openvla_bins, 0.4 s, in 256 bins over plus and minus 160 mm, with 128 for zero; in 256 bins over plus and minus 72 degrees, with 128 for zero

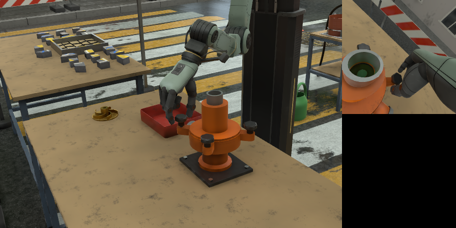R 29 5 1190, 5 91 41, -78 29 -56, 31, tips 20 21 149, 20 90 150, 8 53 90, -13 48 80. Base. Camera 1440, -5 -91 -41

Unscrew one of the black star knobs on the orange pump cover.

128 128 128 131 180 151 68 128 128 128 128 128 128 128 128 128 128 128 128 128 128 128
